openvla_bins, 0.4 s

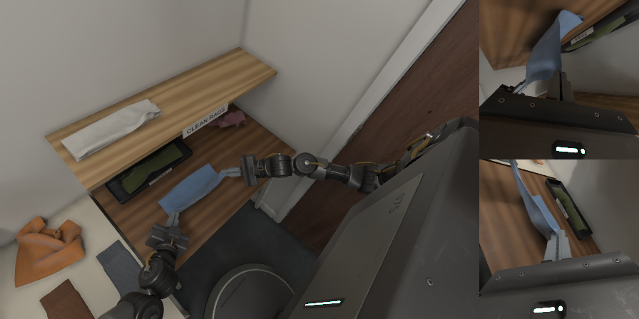R -53 49 851, -95 12 29, -18 -96 -21, 2. L -212 183 734, -6 -52 85, -81 -47 -35, 2. Camera 868, 13 -56 -82

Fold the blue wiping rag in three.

141 154 140 121 134 123 1 141 154 141 121 134 123 0
